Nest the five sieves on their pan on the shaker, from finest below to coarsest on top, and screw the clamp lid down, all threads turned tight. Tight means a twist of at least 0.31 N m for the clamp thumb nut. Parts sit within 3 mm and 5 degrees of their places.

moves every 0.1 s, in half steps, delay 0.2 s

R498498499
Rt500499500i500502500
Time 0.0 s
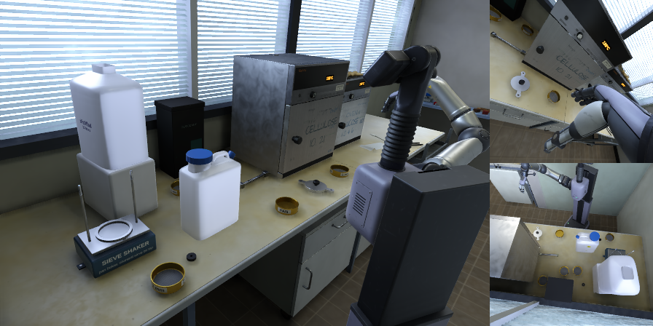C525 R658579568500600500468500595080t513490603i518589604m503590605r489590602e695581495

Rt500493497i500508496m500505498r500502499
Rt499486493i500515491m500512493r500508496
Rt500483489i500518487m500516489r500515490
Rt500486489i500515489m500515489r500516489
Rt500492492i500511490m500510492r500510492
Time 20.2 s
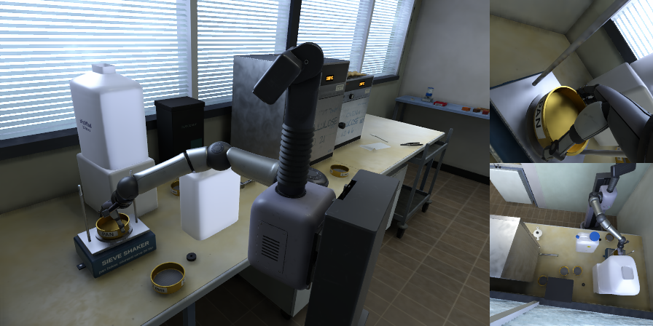C525 R395664472497600502419497559080t512482599i518596600m503595603r489592601e485596472

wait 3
Rt499505502i500498501m500496501r501496501
R501492498t499500500i500500501m500500501r500500501
R501480498t500499499i500502499m500501499r500501499
R501462498t500497499i500502498m500502498r500502498
R503442497502502500500t502496498i500504497m500504497r500503497
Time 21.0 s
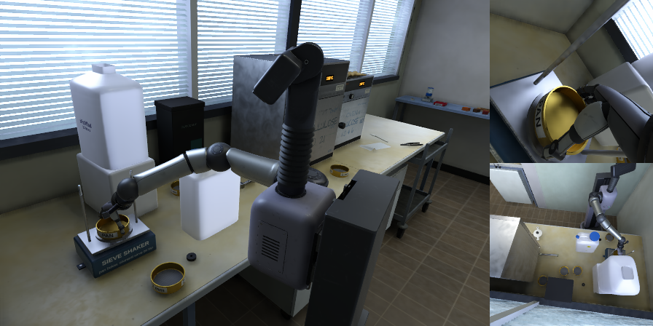C525 R394664472497600502419497559080t513482599i518598599m503597603r489594600e485596472

R506428499502504500500t498494496i500508494m500510493r500509494
R512412497500508500500t498492494i500508494m500510492r500512492e512452507
R518400496500514500500t499494495i500505496e516448508
R527390492500518500500t501496496r500506496e520440506
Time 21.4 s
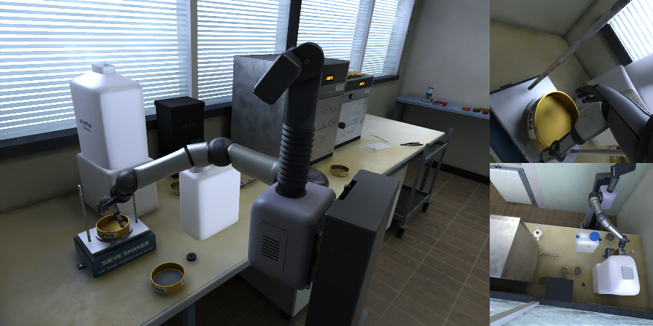C525 R395656472497600502420497559080t513478597i518602596m503602599r489598597e486591472

R533386490500522498500e523436501
R539386493500524498500e527434500
R543388492500524500500e529436499
R544394494500522500500e529442499
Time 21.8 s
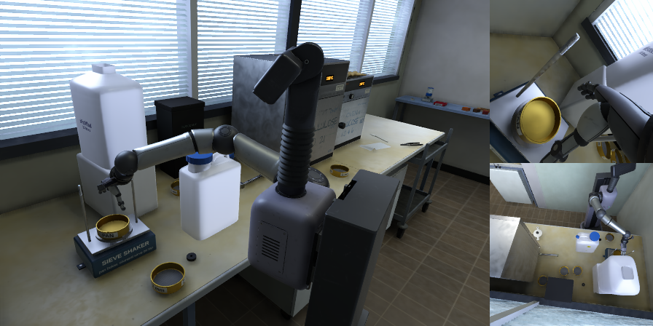C525 R398638471498600502426497567080t513471592i518607592m503609593r489608591e490581474

R540404495500520500500
R532424495500514498500
R522448497500510500500
R512470497
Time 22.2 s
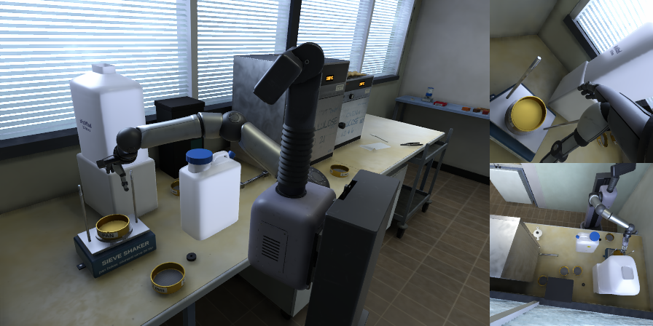C525 R406620470498600502436497576080t513471591i518607592m503609593r489608590e495571474

hold
hold
hold
B500499499
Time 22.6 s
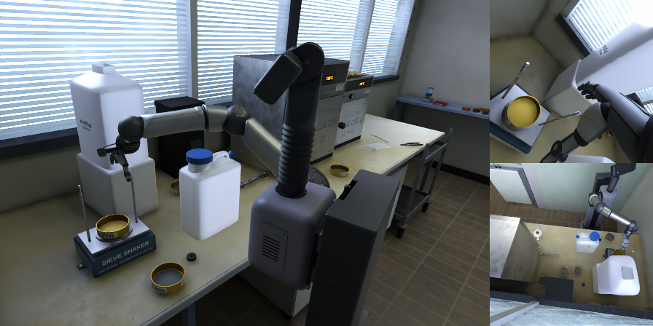C525 R408613470498600502439497579080t513471591i518607592m503609593r489608590e497567473

B503492495
B509479487
R503500505500500500500 B515465478
B519454471
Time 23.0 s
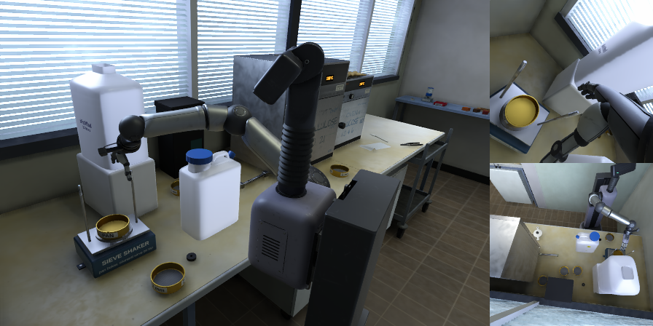C525 R409613472498600503440496580080t513471591i518607592m503609593r489608590e498567474

B521449467
B521448467
B519453470
B516461475
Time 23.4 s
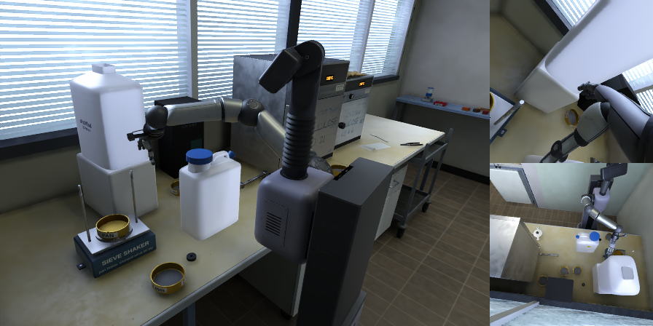C525 R422613506498600503447497585080t513471591i518607592m503609593r489608590e508567497

B511474483
B506488492
B508495497
B519491495
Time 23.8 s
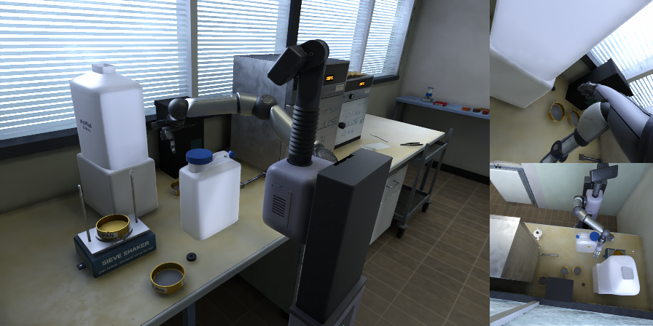C525 R433613530498600502453497588080t513471591i518607592m503609593r489608590e520567517

B533483491
B543477488
B546474487
B542476488
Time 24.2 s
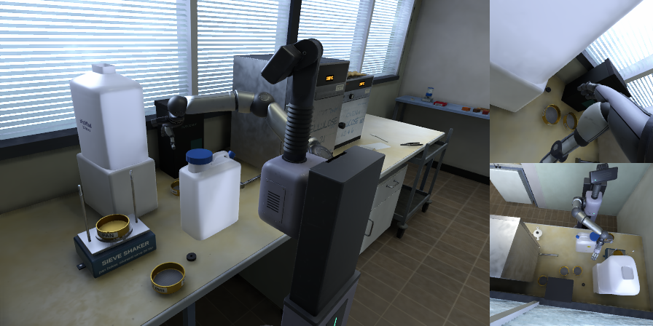C525 R431612540499600504454496589080t513471591i518607592m503609593r489608590e518567526

B532482491
B518491495
hold
hold
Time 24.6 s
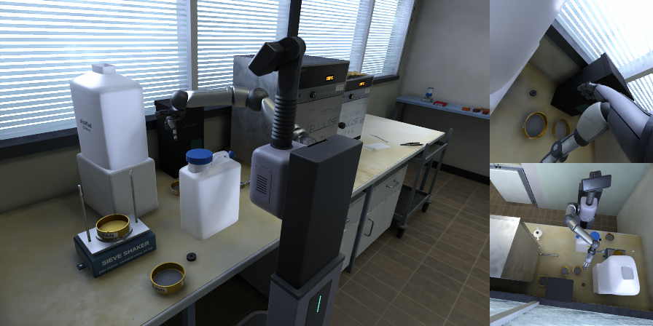C525 R428613564499600503457497590080t513471591i518607592m503609593r489608590e515567546

hold
R499500503
hold
hold
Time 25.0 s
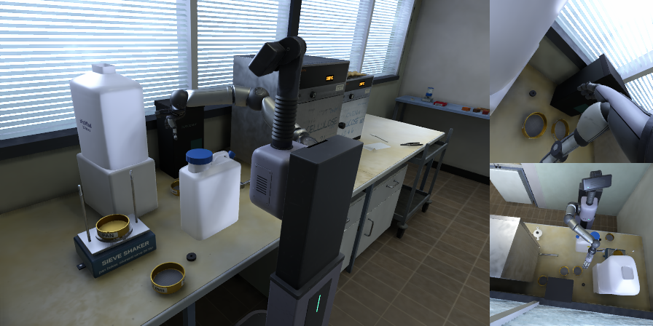C525 R428612563499600503457496590080t513471591i518607592m503609593r489608590e515567547

hold
hold
R507512510500498500500
R512528525
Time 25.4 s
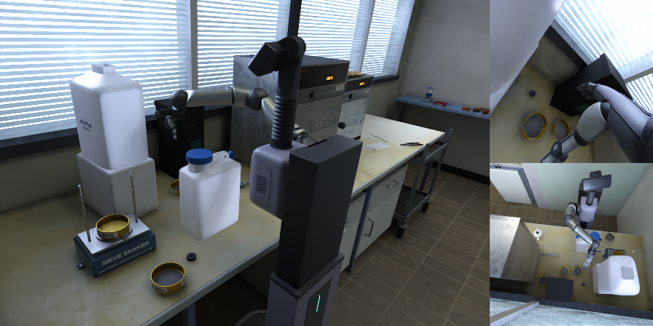C525 R428613563499600503457497590080t513471591i518607592m503609593r489608590e515567547

R522552545500496500500
R529568560500494500500
R536582569500492500500e534534548
R539588572500492500500e537540549
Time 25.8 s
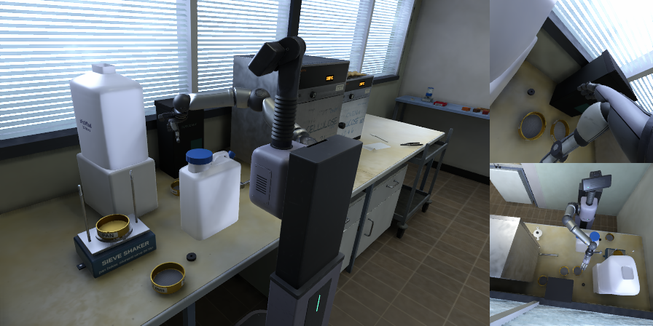C525 R430619569499600503456497590080t513471591i518607592m503609593r489608590e517568550

R540592574500494500500e538544546
R541592571500494500500
R543594570500494500500
R543594570
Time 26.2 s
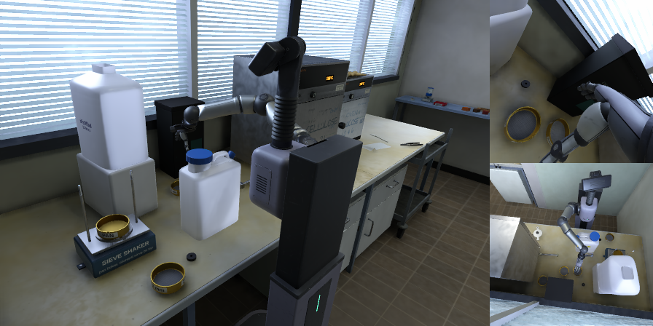C525 R437634582499600503452497588080t513471591i518607592m503609593r489608590e523575558

R544594568500496500500
R544594568500496500500e525554528
R544594568500496500500
R544594568
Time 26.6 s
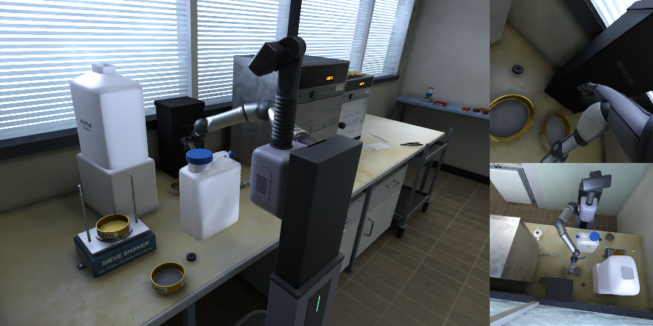C525 R444651594499600502449497586080t513471591i518607592m503609593r489608590e528582564

R539590563503498501500
R537582558503498501500
R528564544
R522546532
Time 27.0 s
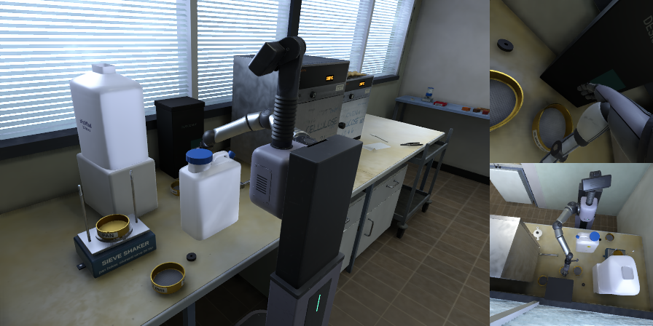C525 R451668606498600503448497585080t513471591i518607592m503609593r489608590e531591568

R512524516
R505508506500500500500
hold
hold
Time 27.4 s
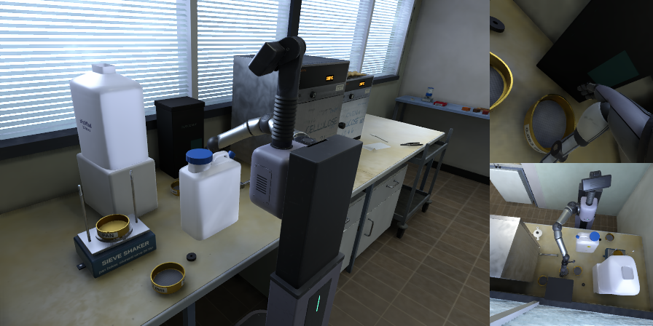C525 R455676612498600503447497585080t513471591i518607592m503609593r489608590e532597568

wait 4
R498496496
hold
hold
hold
R501512497
